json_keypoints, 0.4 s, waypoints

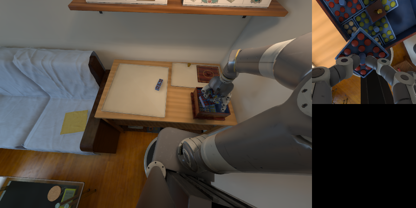R 402 -78 221, -2 -3 -100, -41 -91 4, 7, tips 0 -19 175, 30 94 176, 0 11 177, -30 95 176. Base. Camera 1 172 787, 44 11 -89, 24 -97 0
{"arm": {"points": [404.9, -74.2, 340.4, 407.9, -66.1, 220.0, 396.8, -90.7, 221.1], "thumb": [0.0, -18.9, 175.1], "index": [30.3, 94.3, 176.1], "middle": [0.0, 11.5, 177.3], "ring": [-30.3, 95.1, 175.9]}, "base": [0.0, 0.0, 0.000]}

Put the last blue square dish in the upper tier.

{"arm": {"points": [420.4, -196.4, 306.3, 423.1, -194.4, 186.0, 409.9, -209.3, 187.1], "thumb": [0.0, 2.3, 166.1], "index": [30.3, 94.4, 176.0], "middle": [0.0, -19.8, 160.1], "ring": [-30.3, 94.9, 176.0]}}
